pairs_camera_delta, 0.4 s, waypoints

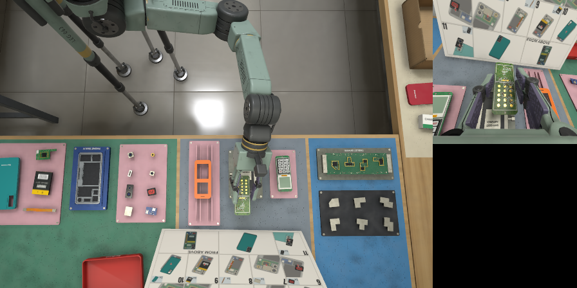R 76 137 676, -11 88 47, -98 -3 -17, 43. Base. Camera 775, 0 -14 -99

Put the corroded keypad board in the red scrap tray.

position x=+1 y=-1 z=-1 rotation rx=-0.1 ry=+0.0 rz=-0.1 grip=-2 | base forward=+2 left=-3 turn_left=+0.0
